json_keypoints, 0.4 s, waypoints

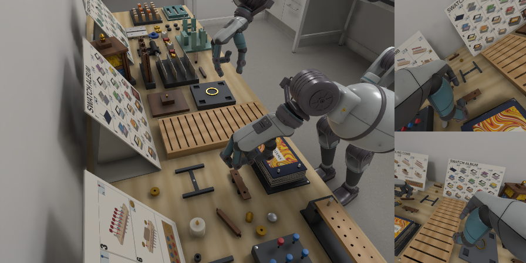R 776 -104 173, 8 42 -91, 98 -18 0, 27, tips 21 25 153, 22 91 155, 9 54 93. L 913 215 90, 0 -1 -100, -98 18 -1, 26, tips 24 -25 134, 25 -88 135, 8 -54 93. Base. Camera 1245 590 650, -33 -66 -67, -89 45 -1
{"right": {"points": [766.7, -154.3, 281.6, 752.8, -100.1, 172.8, 798.9, -108.6, 172.8], "thumb": [21.2, 25.1, 153.1], "index": [22.0, 90.9, 154.8], "middle": [9.0, 53.9, 92.5]}, "left": {"points": [912.0, 215.4, 210.0, 890.1, 218.9, 89.9, 935.1, 210.6, 90.1], "thumb": [24.4, -25.1, 134.0], "index": [24.9, -88.0, 135.2], "middle": [8.2, -54.4, 93.1]}, "base": [0.0, 0.0, 0.000]}

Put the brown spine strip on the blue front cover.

{"right": {"points": [766.7, -154.3, 281.5, 752.7, -100.0, 172.8, 799.1, -108.5, 172.8], "thumb": [21.4, 25.5, 153.1], "index": [22.0, 90.3, 154.8], "middle": [9.0, 53.8, 92.4]}, "left": {"points": [925.9, 216.3, 181.2, 906.9, 220.3, 61.1, 946.6, 213.0, 61.4], "thumb": [23.8, -30.4, 133.3], "index": [24.7, -87.0, 134.5], "middle": [8.6, -54.3, 93.0]}, "base": [0.0, -0.2, 0.000]}
